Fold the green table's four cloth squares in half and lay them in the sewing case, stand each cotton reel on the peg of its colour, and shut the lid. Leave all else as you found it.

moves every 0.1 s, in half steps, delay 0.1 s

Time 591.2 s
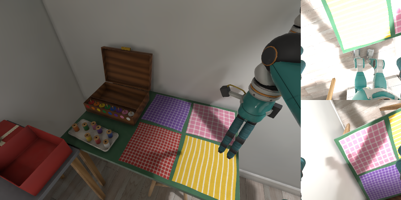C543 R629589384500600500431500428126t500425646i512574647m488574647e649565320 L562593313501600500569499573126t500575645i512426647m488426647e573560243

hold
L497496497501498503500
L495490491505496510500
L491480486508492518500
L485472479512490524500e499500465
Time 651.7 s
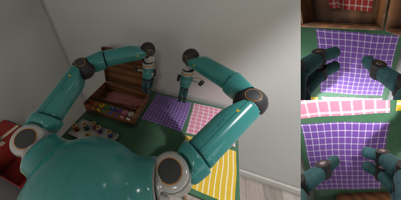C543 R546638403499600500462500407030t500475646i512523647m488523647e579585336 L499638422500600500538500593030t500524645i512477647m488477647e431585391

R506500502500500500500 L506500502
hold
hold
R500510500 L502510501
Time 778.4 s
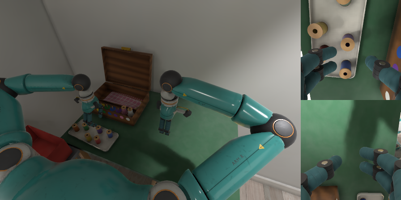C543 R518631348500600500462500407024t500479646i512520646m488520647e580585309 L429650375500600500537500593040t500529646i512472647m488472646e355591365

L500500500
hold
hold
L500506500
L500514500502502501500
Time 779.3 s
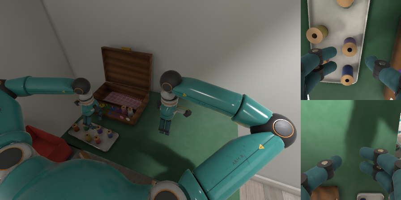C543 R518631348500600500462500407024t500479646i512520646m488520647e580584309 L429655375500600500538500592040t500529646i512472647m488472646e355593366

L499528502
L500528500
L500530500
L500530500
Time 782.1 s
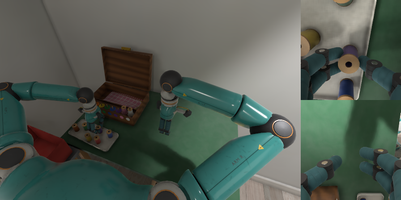C543 R518631348500600500462500407024t500479646i512520646m488520647e580585309 L429667375500600500538500592019t500518645i512482646m488482646e356597367

hold
Lt500491497
hold
L500498500i500509497
L500488500t500490497m500507498
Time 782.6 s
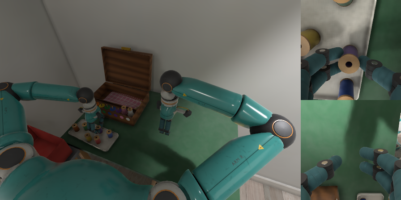C543 R518631348500600500462500407024t500479646i512520646m488520647e580585309 L429667375500600500538500592018t500518645i512482646m488482646e356597367

L500476500t500490496
L500460500
L500448500m500508498
L503446503t500489496i500510497m500508497
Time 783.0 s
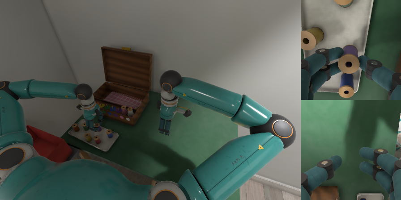C543 R518631348500600500462500407024t500479646i512520646m488520647e580585309 L429660375500600500538500592018t500517645i512482646m488482646e355595367

L508446507
L515450512
L521456517
L531468525
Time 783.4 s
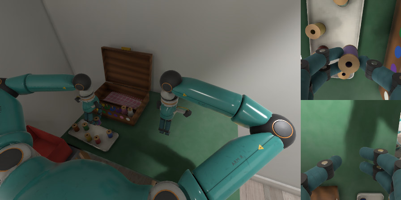C543 R518631348500600500462500407024t500479646i512520646m488520647e580585309 L431649377500600500538500592018t500517645i512482646m488483646e357591366

L538480534
L542486536500498500500
L542488536e543494521
L542488536e542492519
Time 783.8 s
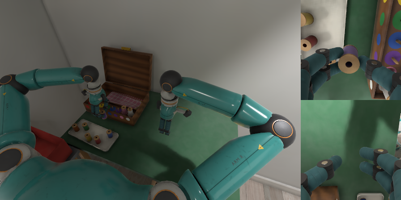C543 R518631348500600500462500407024t500479646i512520646m488520647e580585309 L440644385500600500537500593018t500517645i512482646m488483646e367589372

L539488537e543494517
L533496541
L529502546
L526506549
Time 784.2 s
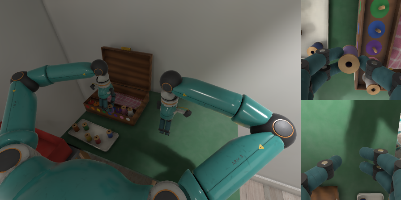C543 R518631348500600500462500407024t500479646i512520646m488520647e580585309 L448643394500600500537500593018t500517645i512482646m488483646e376589375

L522506547
L519504540
L512504529
L508502514
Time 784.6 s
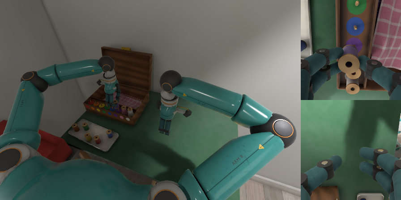C543 R518631348500600500462500407024t500479646i512520646m488520647e580585309 L452644403500600500537500593018t500517645i512482646m488483646e382591378

hold
L500500500
hold
hold
L499504502
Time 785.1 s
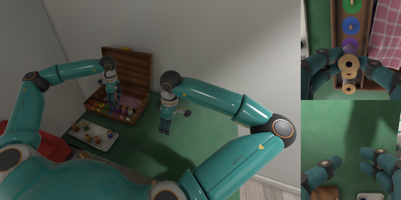C543 R518631348500600500462500407024t500479646i512520646m488520647e580585309 L452644403500600500538500593018t500517645i512482646m488483646e383591378

L501508503499500497500
L502512501
L500512500500500500500
L500512500
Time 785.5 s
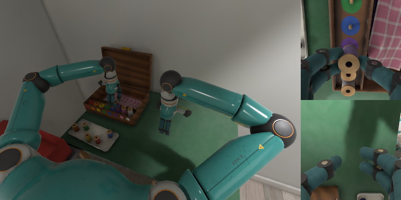C543 R518631348500600500462500407024t500479646i512520646m488520647e580585309 L452646403501600500538500593018t500517645i512482646m488483646e382592378

L500510500
L500512500
L500512500
L500512500
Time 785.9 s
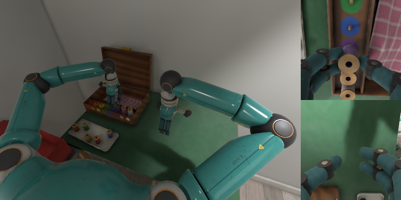C543 R518631348500600500462500407024t500479646i512520646m488520647e580585309 L452649403500600500537500593018t500517645i512482646m488483646e382593378

L500512500
L500512500
L500510500
L500510500
